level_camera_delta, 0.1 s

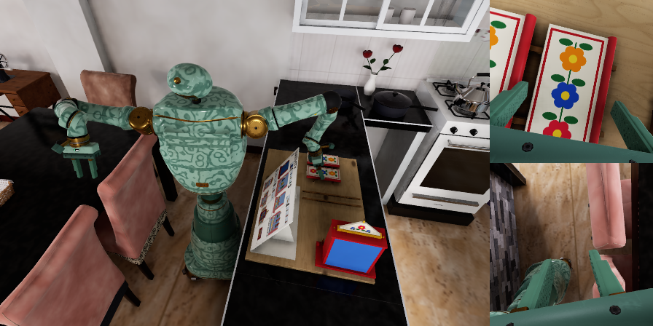R -594 706 706, -2 94 -33, -100 0 6, 46. L 416 1020 1046, 41 90 -12, -20 -4 -98, 108. Base. Camera 1071, 0 68 74, 100 1 0

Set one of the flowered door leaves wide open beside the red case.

R500500500 L506513498500500500500 B500500500
